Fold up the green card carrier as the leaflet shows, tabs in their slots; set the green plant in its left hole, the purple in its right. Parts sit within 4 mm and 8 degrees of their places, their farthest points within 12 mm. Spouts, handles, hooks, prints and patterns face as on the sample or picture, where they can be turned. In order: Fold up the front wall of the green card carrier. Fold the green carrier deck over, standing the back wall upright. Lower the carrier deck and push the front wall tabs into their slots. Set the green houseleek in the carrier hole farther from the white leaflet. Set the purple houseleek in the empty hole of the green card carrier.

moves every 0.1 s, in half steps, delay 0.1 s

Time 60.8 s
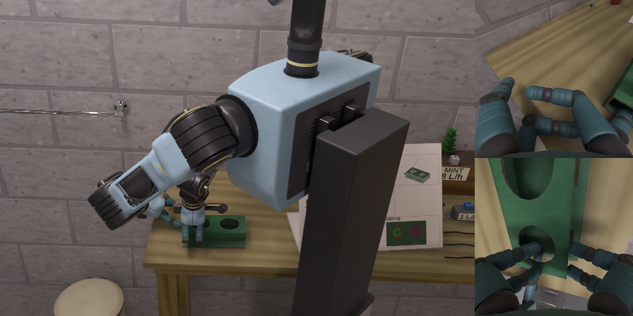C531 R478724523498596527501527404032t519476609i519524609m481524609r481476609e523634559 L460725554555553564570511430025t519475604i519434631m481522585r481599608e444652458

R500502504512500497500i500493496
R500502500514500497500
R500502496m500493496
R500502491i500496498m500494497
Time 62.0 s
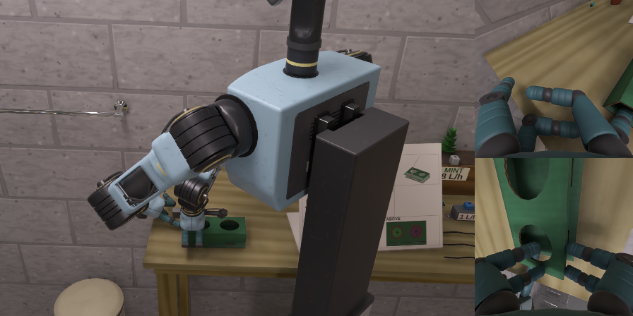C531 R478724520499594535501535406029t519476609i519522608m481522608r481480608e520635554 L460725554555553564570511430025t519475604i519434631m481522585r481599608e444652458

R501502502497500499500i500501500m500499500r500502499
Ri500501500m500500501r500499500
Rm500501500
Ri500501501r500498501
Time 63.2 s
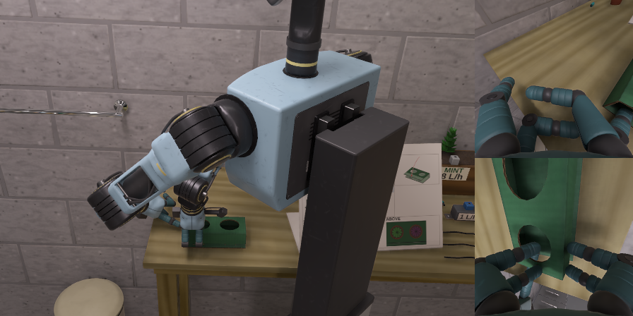C531 R479724520500595532501532405031t519476609i519524609m481524609r481476609e520635555 L460725554555553564570511430025t519475604i519434631m481522585r481599608e444652458

R501500502478500500500
R500500504
R500502509491500500500
R500502509r500499501
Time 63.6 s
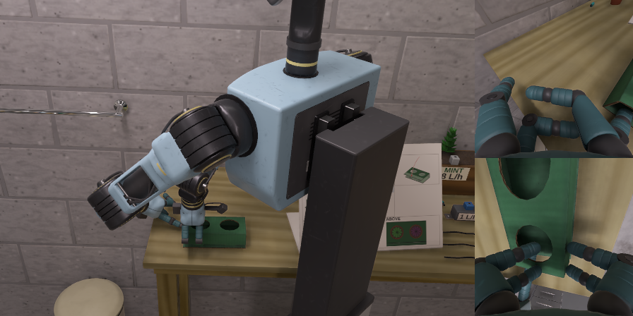C531 R478724520499598522501522402032t519476609i519524609m481524610r481475609e523635559 L460725554555553564570511430025t519475604i519434631m481522585r481599608e444652458

R502502508497500499500m500500499
Rr500499501
Ri500500499
hold
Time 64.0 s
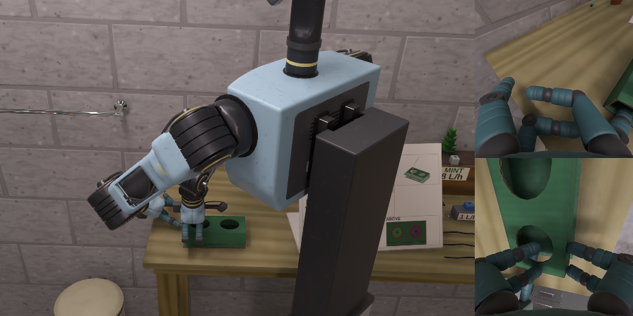C531 R478724521499598521502521402032t519476609i519524610m481525609r481476609e524634560 L460725554555553564570511430025t519475604i519434631m481522585r481599608e444652458

hold
Rm500499500r500499502
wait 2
R500504504i500499500r500499502
R501504506m500498499
R502504508
R502504508
hold
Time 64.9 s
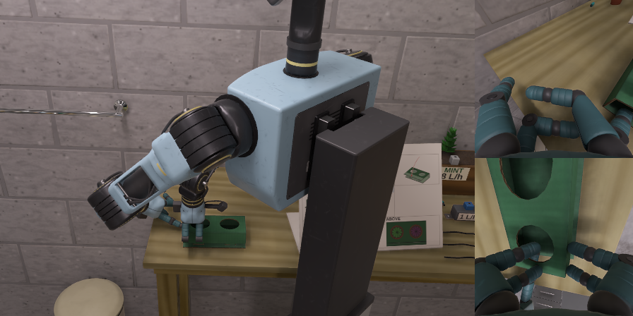C531 R478724522499598521502521402032t519476609i519525609m481525609r481476609e524634561 L460725554555553564570511430025t519475604i519434631m481522585r481599608e444652458

R501504506
Ri500498499
hold
hold
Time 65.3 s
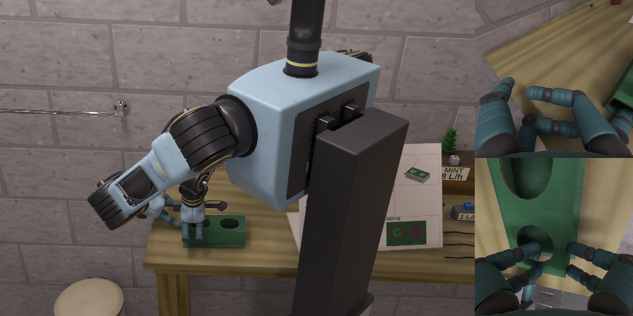C531 R478724522499598521502521402032t519476609i519525609m481525609r481476609e524634561 L460725554555553564570511430025t519475604i519434631m481522585r481599608e444652458

Rm500497499
Rr500498503
hold
hold
hold
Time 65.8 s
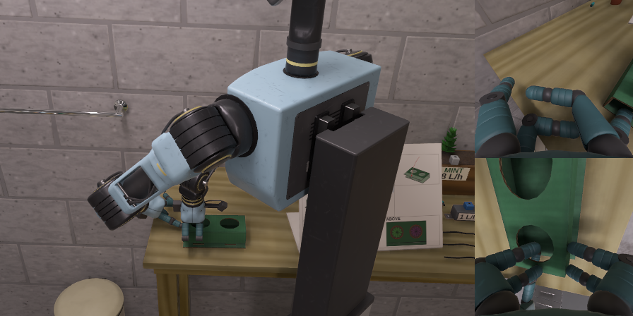C531 R478724522499598521502521402032t519476609i519524609m481524609r481476609e524634561 L460725554555553564570511430025t519475604i519434631m481522585r481599608e444652458

R502506504504500498500
R502510504508500498500i500498500
hold
R501508502504500500500
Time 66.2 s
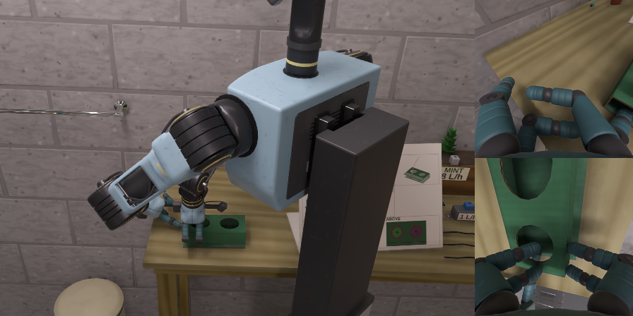C531 R478724522500597523502523403031t519476609i519524609m481524609r481476609e524634560 L460725554555553564570511430025t519475604i519434631m481522585r481599608e444652458

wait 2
Ri500499499
hold
Rm500499499
hold
Rr500499501
hold
R502504504502500499500
R500508504504500500500i500500499
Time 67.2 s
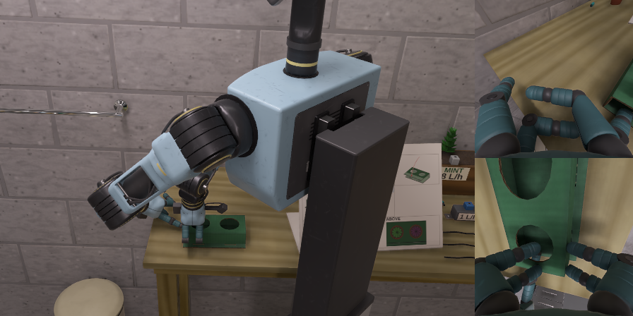C531 R478724522499597525502525403031t519476609i519524609m481524609r481476609e523635559 L460725554555553564570511430025t519475604i519434631m481522585r481599608e444652458

R500510504506500499500
R502514504
R501512502
hold
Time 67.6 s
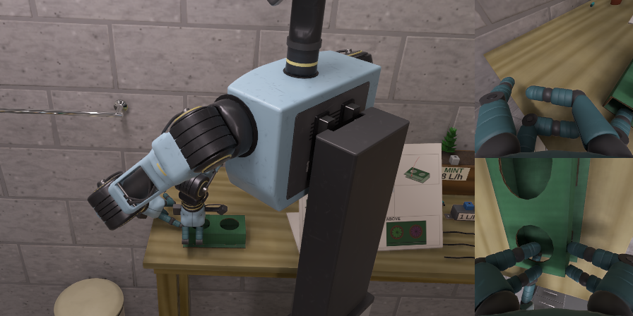C531 R478725522499596528502528404032t519476609i519524609m481524609r481476609e522635558 L460725554555553564570511430025t519475604i519434631m481522585r481599608e444652458

hold
hold
R502508499t500498501i500501502m500501501r500498504
R502506495m500502501
R500500491i500502501
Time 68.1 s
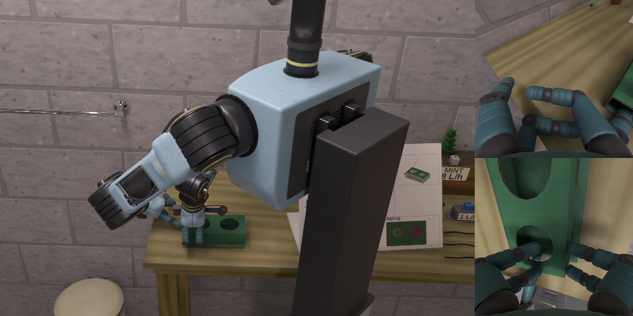C531 R478725522499596528501528404032t519476609i519524608m481524609r481476608e522635557 L460725554555553564570511430025t519475604i519434631m481522585r481599608e444652458

R501490488i500501500r500498503 L503514501
R502476490 L503504501
R504460494496500497500 L504494498
R510436497493500499500r500501498 L500482496
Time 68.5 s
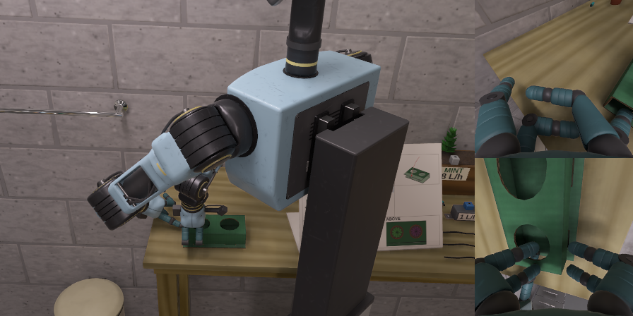C531 R478724521499596528502528404035t519474610i519525610m481525609r481473612e522635557 L460725554555553564570511430025t519475604i519434631m481522585r481599608e444652458

R515416499488500499500 L494474492e484492468
R521402506487500500500r500501498 L481474494e484490477
R524402508487502500500r500501499 L470476493e487488486
R523420511488502499500 L460468491e482484486
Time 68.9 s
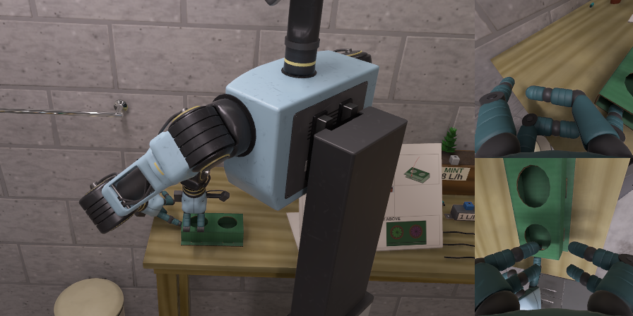C531 R480711520499597523502523403035t519474610i519525610m481525609r481474610e524629564 L458722553553552567570518430025t519475604i519434631m481522585r481589617e441650454

R518444509 L455456486
R512470507 L462454485
L472458489
L486474494
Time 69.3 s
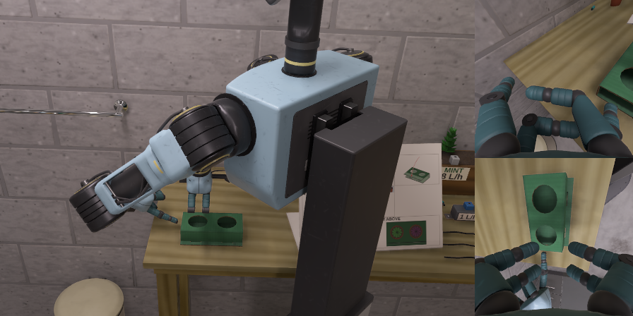C531 R483701522499598518501518402035t519474610i519525610m481525609r481474610e527624571 L452717551553551568569520431025t519475604i519434631m481522585r481586620e438647450

L496486497
hold
hold
hold
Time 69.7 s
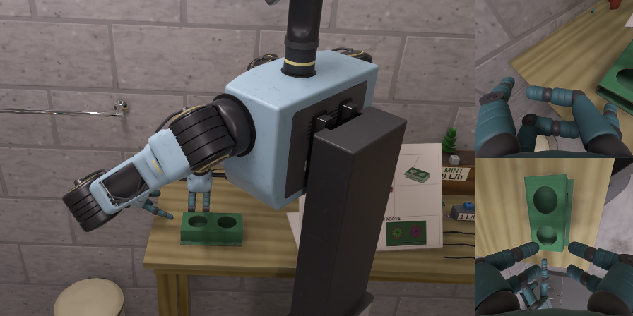C531 R483700522500598518501518402035t519474610i519525610m481525609r481474610e527623571 L449713550553551568569520431025t519475604i519434631m481522585r481586620e436645449

hold
hold
R504500498
R505500497
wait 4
Rt500495507i500505507m500505507r500495507
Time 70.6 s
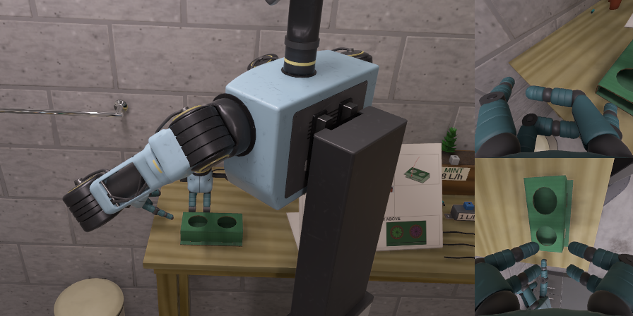C531 R483700522500598518501518402035t519474610i519525610m481525609r481475610e527623571 L449713550553551568569520431025t519475604i519434631m481522585r481586620e436645449

Rt500483516i500518517m500518517r500483517
Rt500471519i500531520m500532520r500469520
Rt500468513i500530515m500531515r500469515
Rt500480506i500524506m500524506r500475506
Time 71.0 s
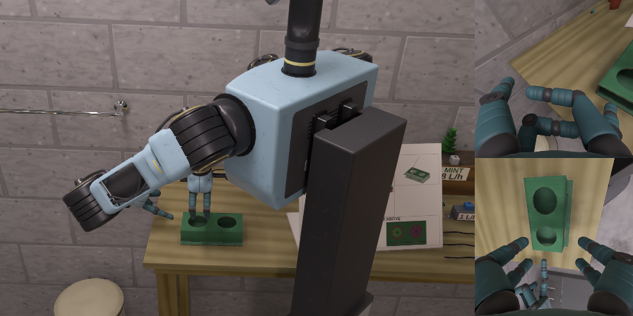C531 R483700522500598518501518402081t519451629i519548628m481548628r481453629e527623571 L449713550553551568569520431025t519475604i519434631m481522585r481586620e436645449

Rt500489501m500513501
hold
hold
R506496513498500501500t500505500i500494500m500494500r500506500 L500494491498502501500t500513512i500519502m500487523r500480510
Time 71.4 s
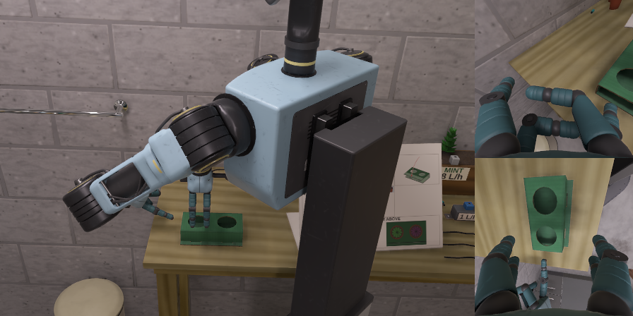C531 R483700522500598518501518402112t519434631i519565631m481566631r481434631e527623571 L449713550553551568569520431025t519475604i519434631m481522585r481586620e436645449

R510490529498502501500t500512500i500488500m500488500r500512500 L494488478495504504500t500546526i500523500m500435546r500460512
R519480557496506500500m500488500 L485476456492508511500t500563524m500444540
R526470581494510501500t500510499i500490499m500489499r500510499e560464559 L478464437486514516500t500546513m500450521r500474502
R538464604492514502500t500506500i500494500m500494500 L470452417481518520500t500528502m500475504
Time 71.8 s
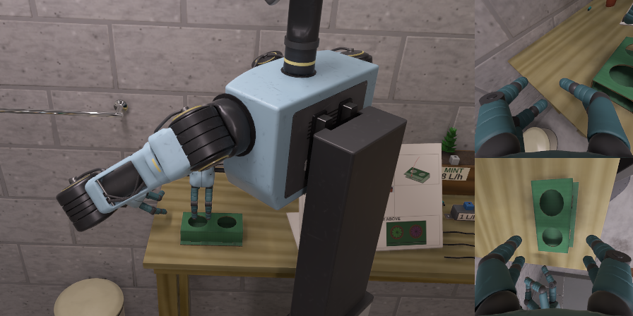C531 R485698528500599516499516401093t519446632i519555632m481555631r481445632e530622574 L447711546553555565567521428054t519526631i519455632m481475629r481552632e434643446

R546460616490514503500t500508501i500487501m500487501r500512501 L465444401478522524500t500511500e454418442
R555460620489516501500t500504500i500496500m500496500r500503500 L462440392477524525500
R562460621489516501500t500509500i500486500m500486500r500514500 L461440390475524526500r500499500
R569462618489518501500t500522497i500469495m500468495r500532495 L461440388475524526500
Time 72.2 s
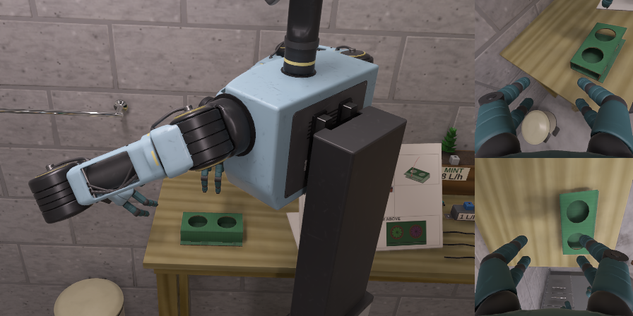C531 R492691547500600510491510401075t519454632i519545632m481545632r481453632e547615586 L441702530551569551555520419069t519543631i519457631m481458631r481544631e427631435

R574466615489518501500t500498499i500503499m500503499r500498499 L460440391475524526500m500499500
R580472612488520499500t500491500m500513500 L463444398476524523500
R587478609488520499500 L468450411479522521500
R598484599491524500500 L476464434483516515500
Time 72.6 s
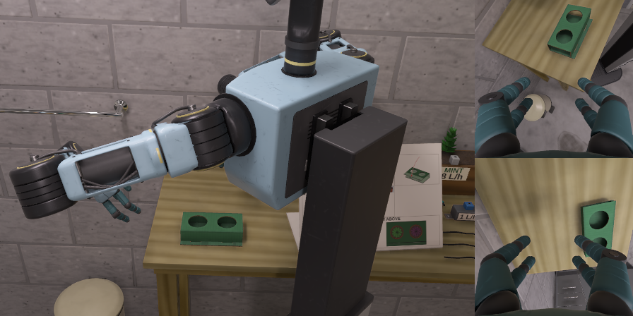C531 R504686566500600503480503402070t519456631i519542631m481541631r481458631e570610592 L434692511545582535541515410069t519543631i519457631m481457631r481543631e425619424

R608490588496524500500 L484474454487512511500
R618494571500526500500 L494486474
R627496558502524499500 L498492487
R632496547502524499500
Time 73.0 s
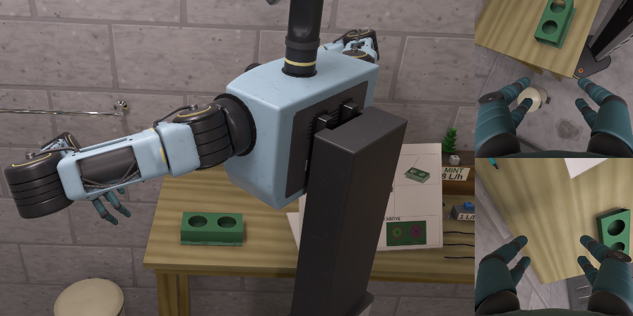C531 R522684581499600500467499406077t519453631i519546631m481547631r481453631e593608589 L431689504542587526534512407069t519543631i519457631m481457631r481543631e425615419

R636496540501522497500
R636496536501522497500
R636498531501522497500
R637500529499524498500e595490404 Le499500503
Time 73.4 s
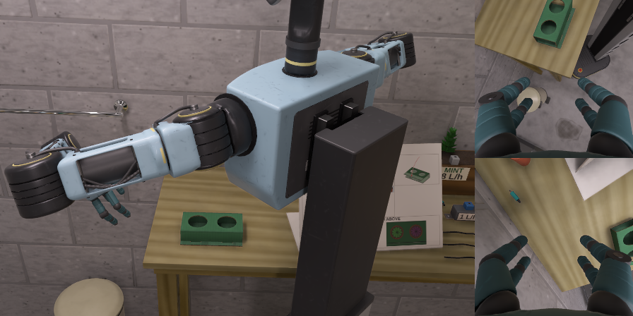C531 R545683588499600500455500411077t519453631i519546631m481547631r481453631e615606578 L431688504542587526534511407069t519543631i519457631m481457631r481543631e425615419

R638502523499526498500
R639504519499526498500
R639508516501526497500
R639512514501526497500e549488405
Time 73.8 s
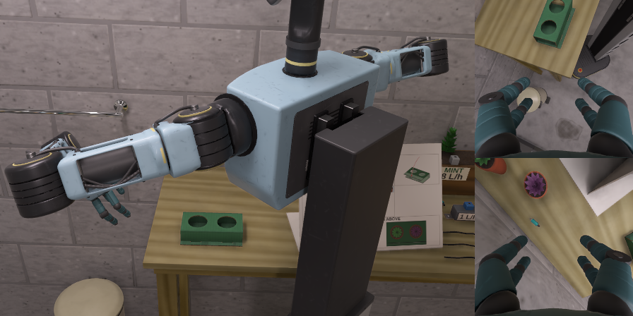C531 R565684592499600499444499417077t519453631i519546631m481547631r481453631e631604561 L431688504542587526534511407069t519543631i519457631m481457631r481543631e425615419

R639514514502526499500e539486407
R638516513500526500500e530488416
R633518513499526498500e523490429
R619522511501524497500e513496449
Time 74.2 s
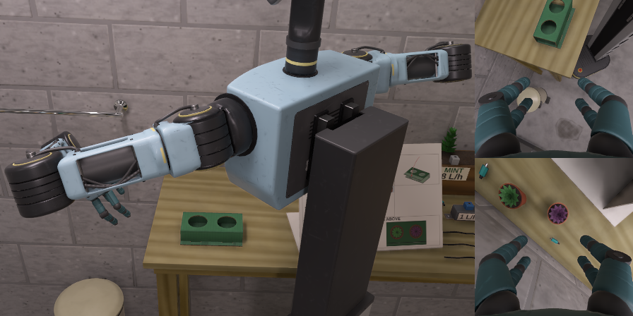C531 R591686595499600500430499428077t519453631i519546631m481547631r481453631e638601545 L431688504542587526534511407069t519543631i519457631m481457631r481543631e425615419

R604526511501522497500e509498464
R589536510501518497500e506500479
R581544511502518499500e501508493
R576552509502516499500
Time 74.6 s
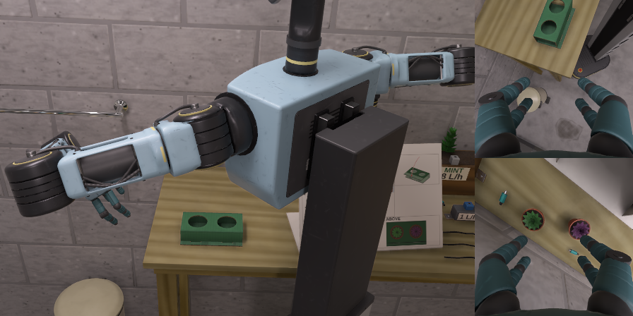C531 R608691597500600500422500437077t519453631i519546631m481547631r481453631e640601537 L431688504542587526534511407069t519543631i519457631m481457631r481543631e425614419

R569554509500516500500
R556546506499512498500
R540536505499510498500
R523520502
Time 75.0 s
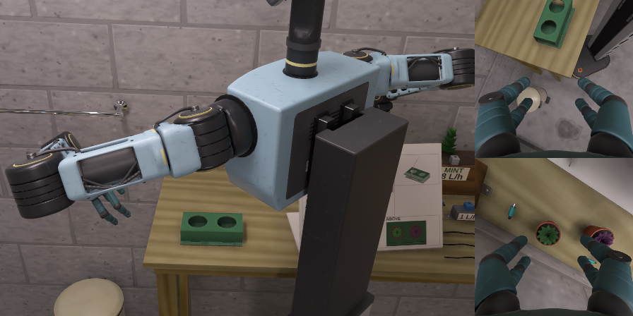C531 R619700599500600499417499444077t519453631i519546631m481547631r481453631e640603538 L431688504542587526534511407069t519543631i519457631m481457631r481543631e425615419

hold
hold
hold
hold
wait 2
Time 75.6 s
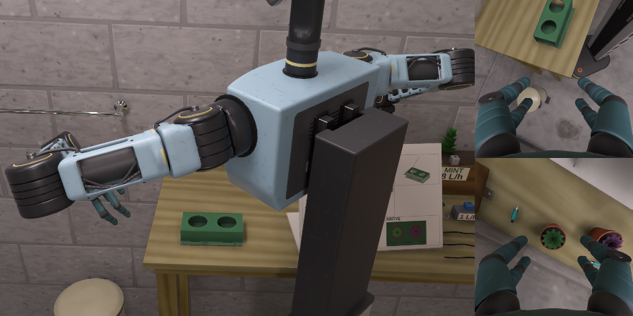C531 R621702599500600499416500446077t519453631i519546631m481547631r481453631e640603539 L431688504542587526534511407069t519543631i519457631m481457631r481543631e425615419

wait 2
R498498496 L498500496
L497500495
hold
R501498497
hold
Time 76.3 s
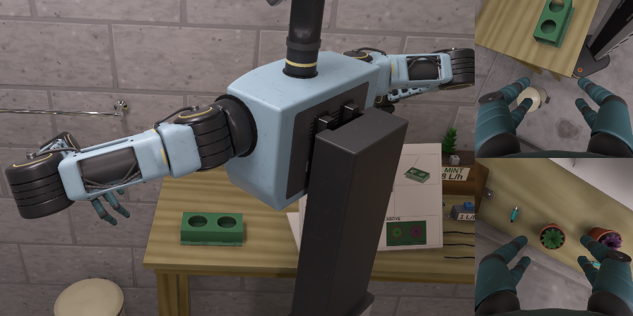C531 R621702599500600499416500446077t519453631i519547631m481547631r481453631e640603539 L431689503542587526534511407069t519543631i519457631m481457631r481543631e425615419

hold
R502510499t500504500i500494501m500496500r500506501
R502522499
R502540499t500504500i500495500m500496500r500505500e495518516
R502552499t500504500i500496500m500496500r500504500
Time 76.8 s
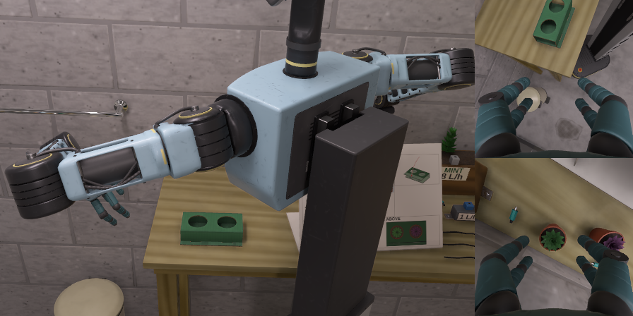C531 R621704599500600499416500446069t519457631i519542632m481544631r481458632e640604540 L431688503542587526534511407069t519543631i519457631m481457631r481543631e425615419

R502554499t500505500i500496500m500496500r500504500
R502550499i500495500m500496500r500505500
R502540499t500505500m500496500
R501530497t500505500i500495500m500496500r500505500
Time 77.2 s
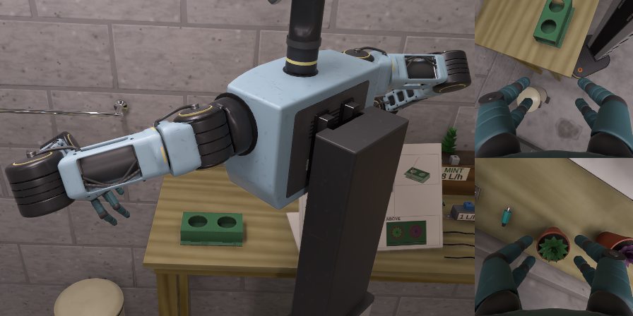C531 R621713599500600499416500446060t519462631i519538631m481540631r481462631e638607544 L431689503542587526534511407069t519543631i519457631m481457631r481543631e425615419

R503518496t500505500i500495500m500495500r500505500
Rt500505500i500495500m500495500r500505500
Rt500505500i500495500m500495500r500505500
Rt500505500i500495500m500495500r500505500
